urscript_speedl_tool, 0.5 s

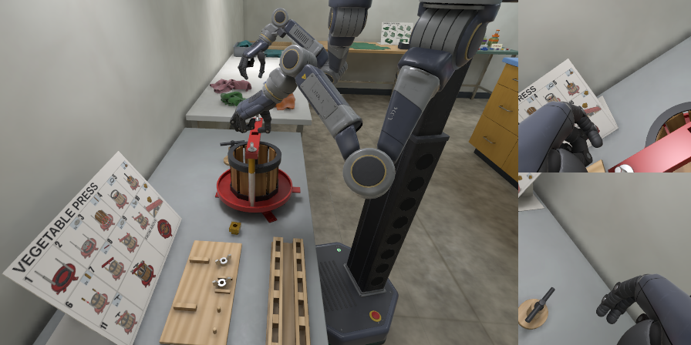R -22 304 1197, 0 100 0, -95 0 -31, 46, tips 15 16 124, 24 77 125, 7 77 125, -10 40 66, -22 39 60. L -17 346 721, 1 99 12, 100 0 -7, 20, tips 17 -22 106, 17 -71 108, 6 -44 73, -10 -41 61, -22 -40 57. Base. Camera 666, 1 55 83, 100 -1 0

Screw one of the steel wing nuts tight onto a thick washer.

speedl(in_tool([0.000, 0.000, 0.000, 0.00, 0.00, 0.00]), a=5) # right
rq_move(133) # right
set_thumb([0.000, 0.000, 0.000]) # right
set_index([0.000, 0.000, 0.000]) # right
set_middle([0.000, 0.000, 0.000]) # right
set_ring([0.000, 0.000, 0.000]) # right
set_little([0.000, 0.000, 0.000]) # right
speedl(in_tool([0.000, 0.001, -0.003, 0.00, 0.00, 0.00]), a=5) # left
rq_move(188) # left
set_thumb([0.000, 0.013, 0.017]) # left
set_index([-0.003, -0.018, 0.019]) # left
set_middle([0.000, 0.000, 0.000]) # left
set_ring([0.000, 0.000, 0.006]) # left
set_little([0.001, 0.001, 0.004]) # left
set_base([0.000, 0.000, 0.000])
